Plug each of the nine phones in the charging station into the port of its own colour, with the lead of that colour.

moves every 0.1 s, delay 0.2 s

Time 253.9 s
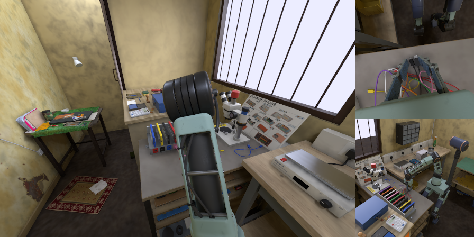C529 R539634362510597478409499458044e507520308

R500488499
R499488498
R498490497500500500475
R496492496
R496493496
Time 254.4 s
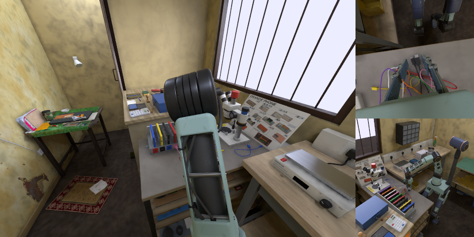C529 R539629361510597478409500458043e507518305

R497495497
R498496498
hold
R499499499
hold
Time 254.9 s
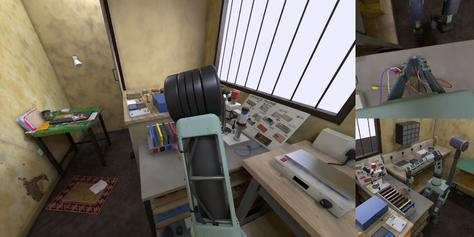C529 R538627360510597478409499458021e508516302

R500500500
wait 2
R502504497
R504508493500499500500
R505512491
R505514490
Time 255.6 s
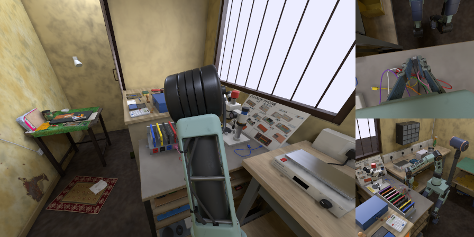C529 R538628358510597478410499457021e508516302

R504515493
R503513496
R501508498
R500504499
R498502502
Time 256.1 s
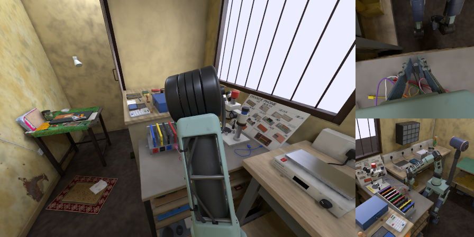C529 R540635355510597478410499457021e508517303

R497501505
R496500508
R495500510
R495500512
R495500511
